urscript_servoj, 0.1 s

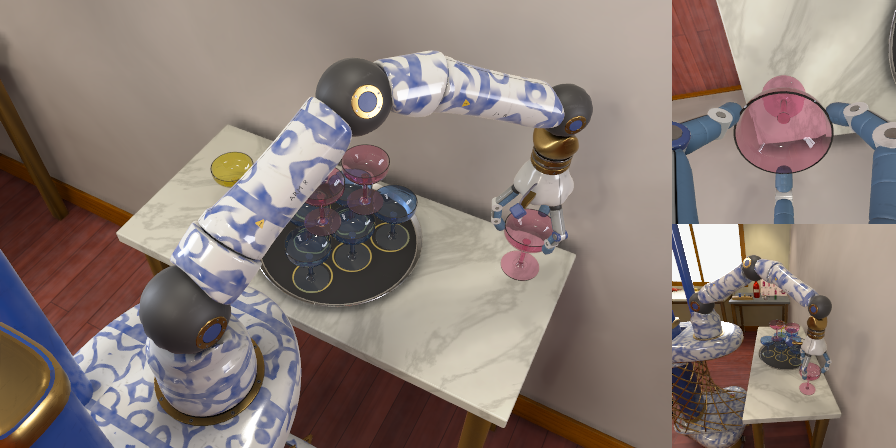R joints 14 54 -35 67 30 68 -100, 552 -320 169, 0 -1 -100, 64 77 -1, 81, tips 0 -49 146, 43 25 147, -41 24 147. Torso joints 521. Base. Camera -230 -405 1011, 56 34 -75, 49 -87 -3
servoj([0.2529, 0.9483, -0.6177, 1.1615, 0.5251, 1.1825, -1.7414])
rq_move(109)
set_thumb([0.000, -0.049, 0.146])
set_index([0.043, 0.025, 0.147])
set_middle([-0.041, 0.024, 0.147])
set_torso([0.521])
set_base([0.000, 0.000, 0.0000])

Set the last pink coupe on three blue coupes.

servoj([0.1676, 0.8447, -0.6435, 1.2442, 0.4923, 1.2083, -1.7141])
rq_move(135)
set_thumb([0.000, -0.038, 0.146])
set_index([0.027, 0.016, 0.145])
set_middle([-0.026, 0.016, 0.144])
